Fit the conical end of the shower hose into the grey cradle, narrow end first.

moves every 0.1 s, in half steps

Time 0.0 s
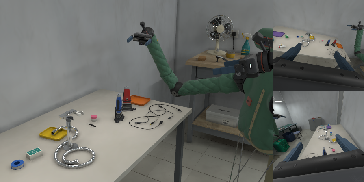C520 R499570669466513407406489533110e578671741 L571560479421529554556500583110e663649402

R503498500 L503498500
Re507490512
Re526476538
R504496505e538464554 L502496503
Re544460557
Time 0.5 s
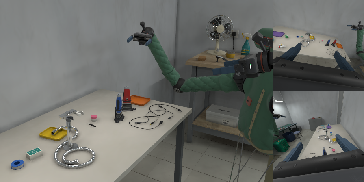C520 R499570669466513407406489533110e583666749 L571560479421529554556500583110e663649402

Re539456551
Re537456545
Re533454540 L503498500
R503496500e535454539
Re531454534
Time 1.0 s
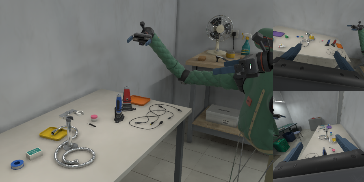C520 R499570669466513407406489533110e595653762 L571560479421529554556500583110e663649402

Re530456530
Re528456527
Re525456523
Re523460520
Re521460517
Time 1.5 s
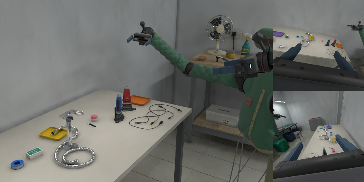C520 R499570669466513407406489533110e603640770 L571560479421529554556500583110e663649402

Re518466514
Re517466512
Re512466509
Re512466509
Re510468507
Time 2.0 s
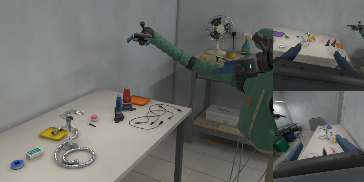C520 R499570669466513407406489533110e610629774 L571560479421529554556500583110e664649402

Re510472507
Re509472506 Le500500500
R504498502e510474503
Re503480500
hold
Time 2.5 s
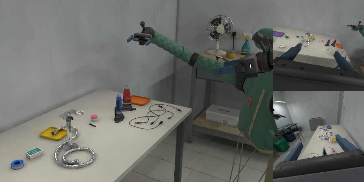C520 R499570669466513407406489533110e614622777 L571560479421529554556500583110e664649402

hold
hold
R485502484504504495497 L482502509503500498500
R465508464509508486491 L459508519506498495493e483488501
R443516443511512479500 L438512525511498494500
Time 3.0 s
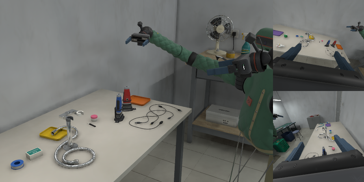C520 R495571665464517408407493535101e609620774 L567561481421529554556497583110e663647401

R431520429512518473494 L420516531514498492488
R428526422514522472500 L414516533513498490500
R429528423514524472494 L417516536514498492496e409514526
R432532424512526473500 L418516538514498492500
R433536425511526474494 L415516537516498491495
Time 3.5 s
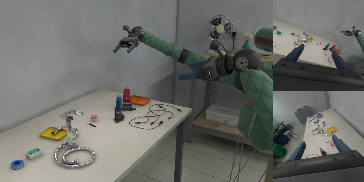C520 R475580645455538419416511552089e590611761 L543566490423529556553482583094e644647406

R437540427510526477500e434458440 L418512535516496491500
R438542429509528478494 L418514538514496492495
R441544429509530478500 L418514538514498492500
R440550428509532478494 L415516537513498490496
R438552429510532480500 L414516536513498490500
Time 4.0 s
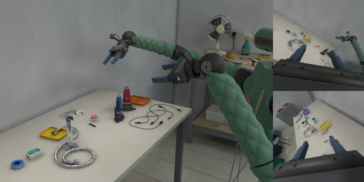C520 R458592625446555436436522573071e574600744 L519571499424529558549466580080e623651416

R441554432509530483494 L416514534514496492495
R443556433509530483500 L417514536516496491500
R445560434511532482494e436472400 L415514537514496492496
R446564436511532482500e436476393 L415514537514498492500
R448564439511530484494e440486392 L418514535514498492495
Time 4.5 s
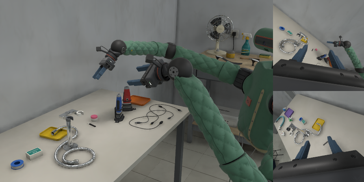C520 R440611605443571460466523591053e558592721 L493576509426528561543450575066e605654428

R449566440511530484500 L417514536514496489500
R451568442512530486493 L415514537513496490495
R453572445512530486500 L417512536514496492500
R454574447512528486494 L417514536514496492496
R454580450511526484500 L415514537514498492500
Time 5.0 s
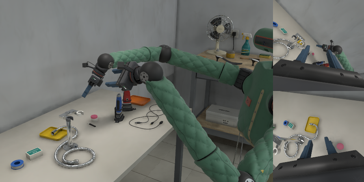C520 R427629591445582481491517598040e546591693 L471581517426527562537438570057e590655441

R455584454511526484493 L415514537513498490495
R456584458512524486500 L414514538513496490500
R461582462510522487497 L418512538514496492500
R472564476506516491500 L436510529512498493500e455504562
R483546485504510495500 L456504521509498496500
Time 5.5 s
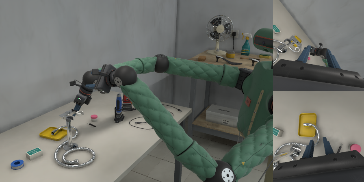C520 R415652579455589500514507599030e538600663 L447586526428525565529427561052e577654457

R494522495 L478498514
R502506499500502500500 L496496505500498500497
hold
hold
hold
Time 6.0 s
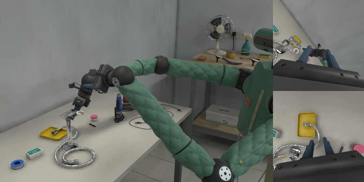C520 R415654579455589501515507599030e538602660 L446586527427525564528426561049e575654459

hold
hold
hold
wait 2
R502494503 L502494503
R504494505 L504492505
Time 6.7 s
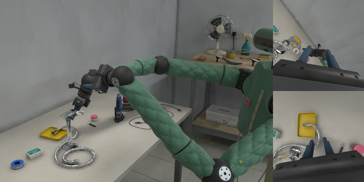C520 R414654579455589501515507599030e538602660 L446586527427525564528426561049e575654459

R504494505 L505492506
hold
R504496502
hold
R501498502
R495512504499500498500
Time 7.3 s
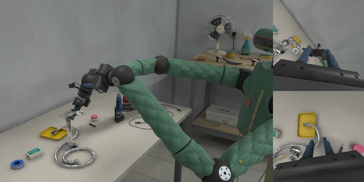C520 R415653579455589501515507599030e538601660 L446586528427525564528426561049e575654459

R488528504500500497500
R480546503499500496500
R476554501
R478554504500500497500
R484538502
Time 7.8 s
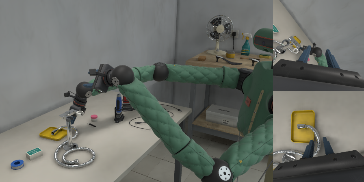C520 R409666579459591500515507599030e537610652 L446586528427525564528426561049e575654459

R491524504
R495514504
R500506503
hold
hold
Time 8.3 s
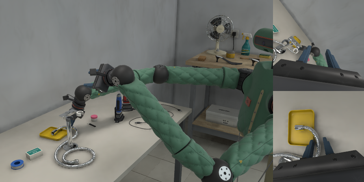C520 R407670579458591501515506599030e536613650 L446586528427525564528426561049e575654459

R504496502498500501470
hold
R502496503500500500500
hold
hold
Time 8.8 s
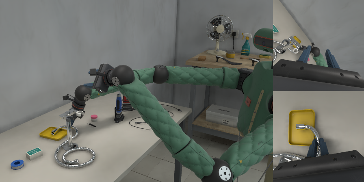C520 R407670579458591500515507599012e536613650 L446586528427525564528426561049e575654459

hold
R504488502
R504470502
R507448502494500502500
R510430500483500508500
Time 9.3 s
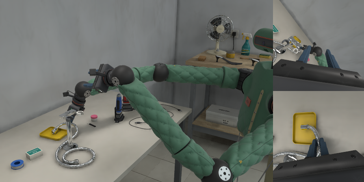C520 R407665579458591499515508599012e537611651 L446586528428525564528426561049e575654459

R514422499473502511500 L497498510
R516430498469502511500e505488549 L483504521
R515434496468502514500e504498552 L466514534
R515432496467502516500e504508555 L451522545498500501500
R516436498465502514500e504514552 L446524551
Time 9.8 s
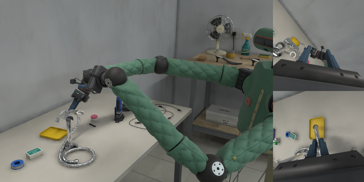C520 R411645578446580474514539591012e538604672 L437590535428525564529426561049e571653465

R516436498465500514500e505514546 L447524553498498501500
R518434497468500514500 L449522552
R518432497467502516500 L447522553498498501500
R518432497465502514500 L447522553
R516434498467502513500 L446524554498498501500
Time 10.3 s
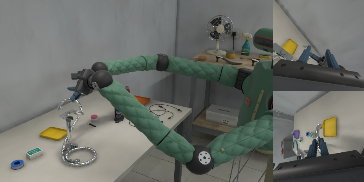C520 R414630577437563454510564576012e542604688 L423597548427526563529427562049e563651479

R514440499471500512500 L452520546
R513452497477500510500 L464514535
R509468498486500508500 L480508520
L493502508498500501500
R504494499498500501500
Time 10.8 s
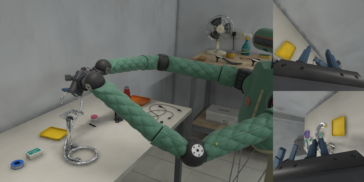C520 R416620576433550445505577564012e544606695 L414601556427526563529428563049e559649488

hold
hold
L504496499
hold
R504496495
hold
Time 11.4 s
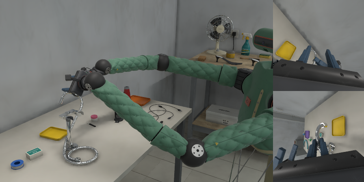C520 R416620576433550445505577564012e544606695 L414601556426526563529428563049e559649488

hold
hold
hold
hold
R503484498501494504500 L499490496507504500500
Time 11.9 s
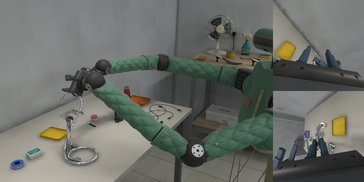C520 R416620576433550445505577564012e544606695 L414601556426526563529428563049e559649488

R502472496500488510500 L494482489514508502500
R502462496499480516500 L491476484520512503500
R504456495499474518500 L488472481524516502500
R504450495500472520500 L487470480527518502500
R502450493500472520500 L487468477528516504500
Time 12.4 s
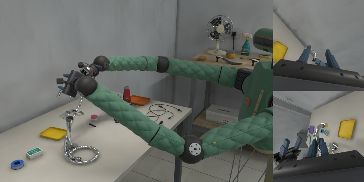C520 R416611575439541433482576563012e543610696 L411595552435512575537418545049e557648494

R504448492500472520500 L487468477528516504500
R505452494500472520500 L490470477527516499500
R505450494500472520500 L496480488536510475500
R505452494500472520500 L502490496544504446500
R505448494499472521500 L503496498551504426500
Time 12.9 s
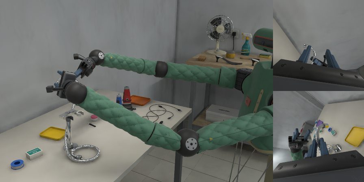C520 R416599573452531418453570554012e541617690 L408590548443496582523403512049e555644500

R505450494499472521500 L505494496557504413500e496484518
R505450494500472520500 L505496496560504411500
R505452496502472519500 L504496499559504412500
R506462495501478514500 L503496498550502424500
R506470495500484513500 L503494498539502440500
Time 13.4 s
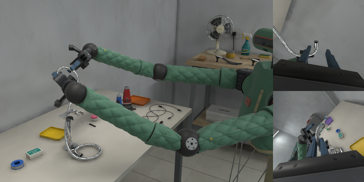C520 R417587572469525408430560539012e538618679 L408590548443496582449423461049e555644499

L504496499523502467500
L504496499507500490500
R503494500
R503494500
hold
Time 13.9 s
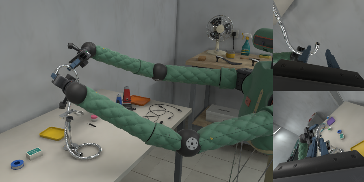C520 R417585572472524407427557537012e538618677 L408590548443497582438436454049e555643498

hold
hold
L485496529502498506492
L468498557504496509487
L467496565
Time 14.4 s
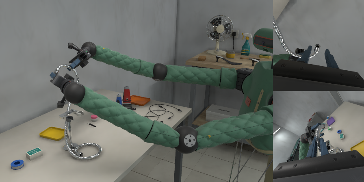C520 R417585572471524407427557537012e538618677 L404590553443493582441435453036e553641504

R504496502 L474494548
L490492523
R504494499 L502494506
hold
L505498496500498500464
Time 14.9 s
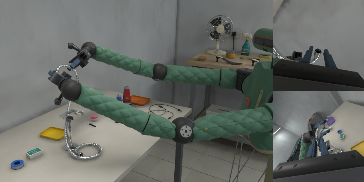C520 R417585572472524407427557537012e538618677 L400590560442493581441435452036e552636511

hold
hold
hold
L506494495
hold
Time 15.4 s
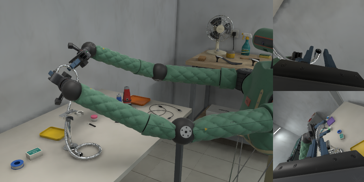C520 R417585572471524407427557537012e538618677 L399590560442493581441435452025e552637511

hold
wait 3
R504496499500500500528
hold
hold
hold
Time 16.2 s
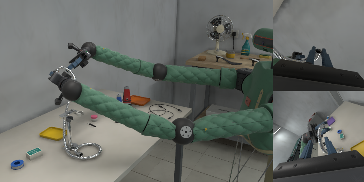C520 R417585572472524407427558537040e538618677 L399590560442493581441435452022e552637511

hold
hold
R507494510503500500503 L506496498493500513500
R511490527507502502500 L506496498478498534500
R518486549511506501507 L506494498463494556500
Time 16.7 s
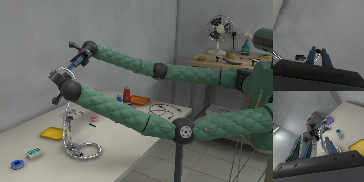C520 R418585576470527408427556540050e539617680 L399590560442492581455420460022e551636511

R523482570517508502500 L506494498447492576500
R530484578521510504505 L506494498440492583500
R535490576525512503500 L506494498438492587500
R539496571531514504500 L505496496440492586500
R539500561531516504500 L504496495445492580500e495478529
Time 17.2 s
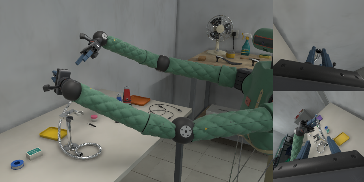C520 R426583596459545421431542559055e545610701 L399590560442493581529405513022e551636511

R541504554531516504500 L503492480455492562500
R542508551532514503500e527462542 L499488463470492533500
R542508551534514504503e526460538 L496480435477492515500
R544504552534516504500e521470531 L496478412473490511500
R544506552532516503504e521474527 L500480402469486511500
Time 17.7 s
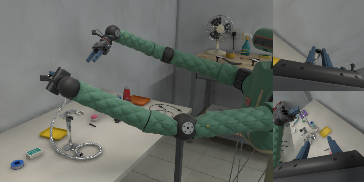C520 R437586611446563444440518578059e555598718 L398587545437502578550425543022e552630507

R543506553532516503500e522472526 L504488396466484511500
R537506545528512504500e516478518 L511494399467486510500
R528504534522510503500 L517500404469486511500
R519502521516506501500 L525512408469486511500
R510498507 L534520413469486511500
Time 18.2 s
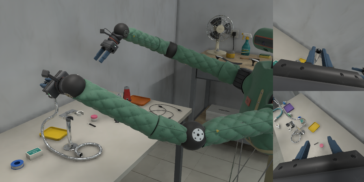C520 R444588621440571463448500585059e561591726 L401588520426517565549447570022e557630489

L544524419469486511500
L554534429467488513500
L564542446469488511500e541568431
R502496499 L575554460467488513500
L579562482469488511500
